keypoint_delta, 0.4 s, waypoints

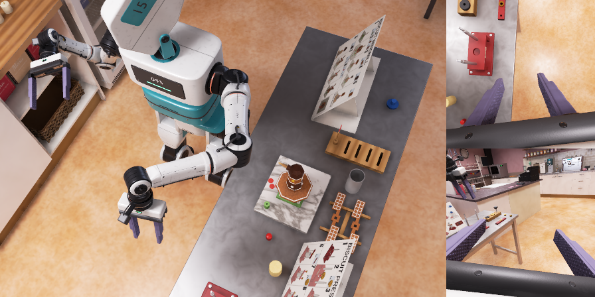R -710 1330 916, 12 16 -98, -96 27 -8, 128. L -325 1355 423, -7 96 -29, -97 0 24, 63. Base. Camera 1725, -6 88 47, 100 7 0

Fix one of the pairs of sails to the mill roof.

R500500501 L501500501499499499499500499 B521502633
